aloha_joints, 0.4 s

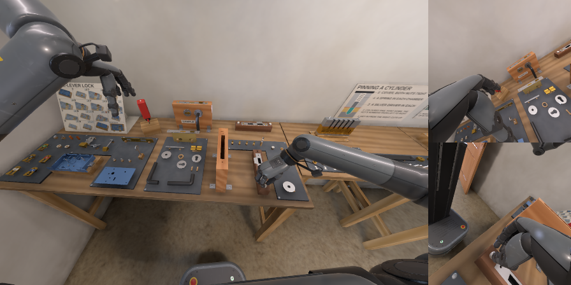R joints 19 83 -34 121 111 -62 -67, 414 -244 68, 0 0 -100, -12 99 0, 7, tips 17 34 123, 25 59 125, 6 57 125, -13 40 67. L joints 50 73 -18 123 70 -96 50, 553 247 389, 0 0 -100, -100 0 0, 96, tips 17 13 122, 29 -106 123, 6 -107 125, -18 -107 121. Torso joints 705. Base. Camera 131 -6 613, 70 -5 -71, -7 -100 0
[0.878, 1.269, -0.322, 2.141, 1.220, -1.674, 0.881, 1.00, 0.017, 0.013, 0.122, 0.029, -0.106, 0.123, 0.006, -0.107, 0.125, -0.018, -0.107, 0.121, 0.334, 1.443, -0.593, 2.117, 1.939, -1.078, -1.178, 0.07, 0.017, 0.034, 0.123, 0.025, 0.059, 0.125, 0.006, 0.057, 0.125, -0.013, 0.040, 0.067, 0.705, 0.000, 0.000, 0.000]

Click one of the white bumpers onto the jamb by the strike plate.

[0.877, 1.269, -0.322, 2.141, 1.220, -1.674, 0.881, 1.00, 0.017, 0.013, 0.122, 0.029, -0.106, 0.123, 0.006, -0.107, 0.125, -0.018, -0.107, 0.121, 0.334, 1.443, -0.593, 2.118, 1.939, -1.078, -1.177, 0.00, 0.017, 0.041, 0.123, 0.024, 0.051, 0.125, 0.006, 0.051, 0.125, -0.013, 0.041, 0.067, 0.705, 0.000, 0.000, 0.000]
